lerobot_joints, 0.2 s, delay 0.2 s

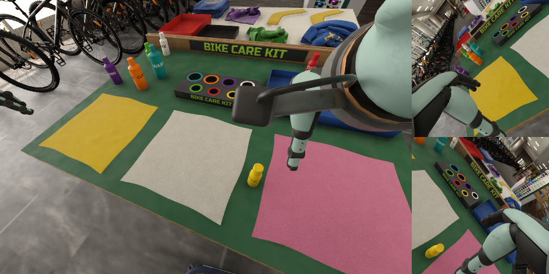R joints 139 59 -72 130 -127 116 -117, 435 -40 176, -1 -1 -100, 100 0 -1, 81, tips 13 -10 103, 18 89 104, 3 90 105. L joints -35 80 96 128 136 -107 60, 368 433 175, -1 -1 -100, -100 0 1, 81, tips 13 10 103, 18 -89 104, 3 -90 105. Torso joints 82. Base. Camera 275 31 358, 58 19 -79, 21 -97 -8
{"right_j1.pos": 139.2, "right_j2.pos": 59.0, "right_j3.pos": -72.2, "right_j4.pos": 130.0, "right_j5.pos": -127.1, "right_j6.pos": 115.7, "right_j7.pos": -116.7, "right_grip.pos": 100, "right_thumb_x.pos": 12.6, "right_thumb_y.pos": -10.3, "right_thumb_z.pos": 103.3, "right_index_x.pos": 17.8, "right_index_y.pos": 89.0, "right_index_z.pos": 104.3, "right_middle_x.pos": 3.4, "right_middle_y.pos": 89.6, "right_middle_z.pos": 105.3, "left_j1.pos": -35.1, "left_j2.pos": 80.3, "left_j3.pos": 95.8, "left_j4.pos": 127.6, "left_j5.pos": 135.5, "left_j6.pos": -107.1, "left_j7.pos": 59.6, "left_grip.pos": 100, "left_thumb_x.pos": 12.7, "left_thumb_y.pos": 10.4, "left_thumb_z.pos": 103.3, "left_index_x.pos": 17.8, "left_index_y.pos": -89.0, "left_index_z.pos": 104.3, "left_middle_x.pos": 3.5, "left_middle_y.pos": -89.5, "left_middle_z.pos": 105.2, "t1.pos": 81.7, "forward.pos": 0.0, "left.pos": 0.0, "turn_left.pos": 0.0}

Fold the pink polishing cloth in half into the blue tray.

{"right_j1.pos": 139.4, "right_j2.pos": 58.3, "right_j3.pos": -72.5, "right_j4.pos": 129.5, "right_j5.pos": -127.2, "right_j6.pos": 115.9, "right_j7.pos": -116.6, "right_grip.pos": 100, "right_thumb_x.pos": 12.6, "right_thumb_y.pos": -10.3, "right_thumb_z.pos": 103.3, "right_index_x.pos": 17.8, "right_index_y.pos": 89.0, "right_index_z.pos": 104.3, "right_middle_x.pos": 3.4, "right_middle_y.pos": 89.6, "right_middle_z.pos": 105.3, "left_j1.pos": -34.8, "left_j2.pos": 80.0, "left_j3.pos": 95.1, "left_j4.pos": 127.3, "left_j5.pos": 135.1, "left_j6.pos": -106.7, "left_j7.pos": 58.7, "left_grip.pos": 100, "left_thumb_x.pos": 12.7, "left_thumb_y.pos": 10.4, "left_thumb_z.pos": 103.3, "left_index_x.pos": 17.8, "left_index_y.pos": -89.0, "left_index_z.pos": 104.3, "left_middle_x.pos": 3.5, "left_middle_y.pos": -89.5, "left_middle_z.pos": 105.3, "t1.pos": 81.8, "forward.pos": -48.3, "left.pos": -66.4, "turn_left.pos": -7.2}
